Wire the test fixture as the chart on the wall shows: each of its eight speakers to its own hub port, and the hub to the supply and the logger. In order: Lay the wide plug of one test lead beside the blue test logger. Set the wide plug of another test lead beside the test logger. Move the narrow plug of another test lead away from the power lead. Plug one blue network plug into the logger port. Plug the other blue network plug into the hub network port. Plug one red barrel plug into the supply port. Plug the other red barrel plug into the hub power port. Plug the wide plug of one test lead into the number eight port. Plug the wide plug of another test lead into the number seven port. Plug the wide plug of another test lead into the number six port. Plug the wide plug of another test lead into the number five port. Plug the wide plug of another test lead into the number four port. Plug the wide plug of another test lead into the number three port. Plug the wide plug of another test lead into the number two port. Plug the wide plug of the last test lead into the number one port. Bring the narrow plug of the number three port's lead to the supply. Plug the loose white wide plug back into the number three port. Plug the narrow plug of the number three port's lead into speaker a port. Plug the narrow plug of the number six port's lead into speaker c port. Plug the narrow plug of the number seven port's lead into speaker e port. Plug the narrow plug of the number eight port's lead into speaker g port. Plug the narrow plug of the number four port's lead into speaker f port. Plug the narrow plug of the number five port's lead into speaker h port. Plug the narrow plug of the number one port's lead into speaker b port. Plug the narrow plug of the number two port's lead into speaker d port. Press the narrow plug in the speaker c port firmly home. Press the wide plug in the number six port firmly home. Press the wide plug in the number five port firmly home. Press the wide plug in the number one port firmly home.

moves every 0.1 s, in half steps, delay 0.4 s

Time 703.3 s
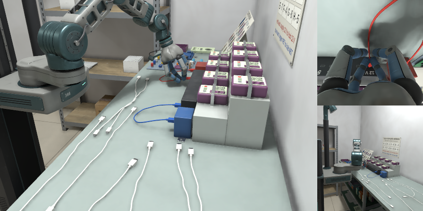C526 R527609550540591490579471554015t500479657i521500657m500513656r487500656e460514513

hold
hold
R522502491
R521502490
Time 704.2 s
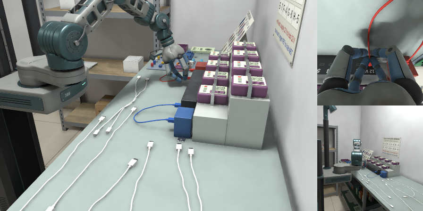C526 R528609550541591490579471554015t500479657i521500657m500513657r487500657e460514513

R499502497m500501501r500500498
R498502499r501500498
Rm500502501r503500498
Rr502500500
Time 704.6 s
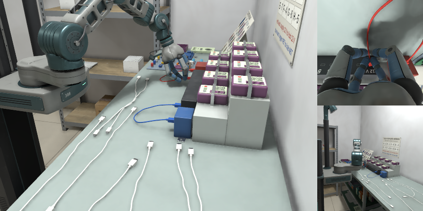C526 R528609550541590490579470553016t500479657i521500657m500513657r486500658e460514513

Rm500501500r501500501
Rm500508500r492500500
hold
R501500498m500508500r492500500
Rm500508500r495500499
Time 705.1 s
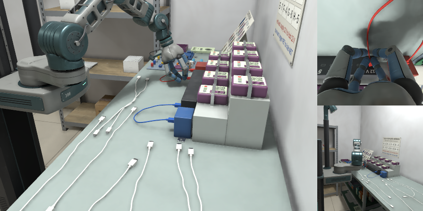C526 R528609550541590490579470553017t500479657i521500657m500515658r486500657e459514513

Rm500507500r498500499
Rm500504501
Rm500498500r501500500
Rm500495500r501500501
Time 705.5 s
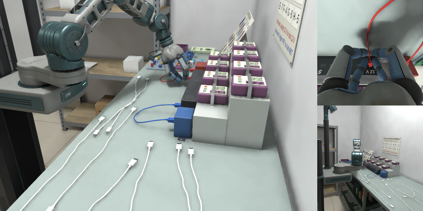C526 R527609550541590490579470553025t500479657i521500657m500522658r478500657e459514513

hold
Rr500500501
Rm500498499
Rm500497499
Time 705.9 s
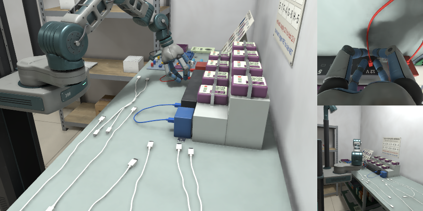C526 R528609550541590490579470553028t500479657i521500657m500526658r477500656e459514513

Rm500497498
hold
R500496500
R500492500m500500501e494502495
R500482500m500502501
R503472499501500503500m500502501
R510462498503500508500
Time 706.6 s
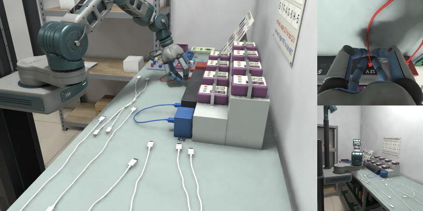C526 R528609550541590490579470553022t500479657i521500657m500520656r477500657e459513513

R518456496503500513500
R522456496503500515500
R524460497503500515500
R521470495503500511500
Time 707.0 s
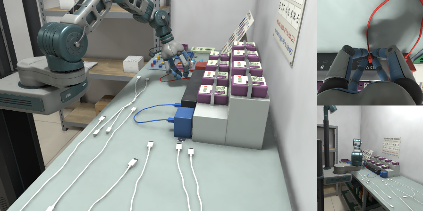C526 R528603550539592490580471553024t500479657i521500657m500521657r477500657e459512511

R514478498503498508500
hold
R502496501500500500500
hold
